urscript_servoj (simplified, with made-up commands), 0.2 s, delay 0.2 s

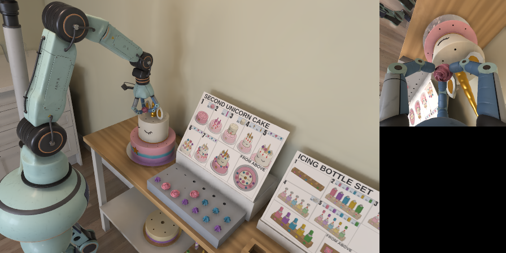R joints -24 11 112 -3 48 3, 408 173 207, 7 2 -100, 92 38 7, 31, tips 0 -25 132, 20 11 132, -20 11 132. Torso joints 312. Base. Camera 63 -872 845, 41 73 -54, 89 -44 8
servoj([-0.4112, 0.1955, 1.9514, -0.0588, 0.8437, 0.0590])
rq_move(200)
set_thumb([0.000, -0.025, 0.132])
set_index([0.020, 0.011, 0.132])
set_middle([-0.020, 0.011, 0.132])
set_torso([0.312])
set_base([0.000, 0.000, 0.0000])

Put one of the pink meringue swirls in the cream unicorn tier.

servoj([-0.4084, 0.2185, 1.9592, -0.0586, 0.8126, 0.0571])
rq_move(226)
set_thumb([0.000, -0.021, 0.131])
set_index([0.017, 0.008, 0.130])
set_middle([-0.016, 0.009, 0.131])
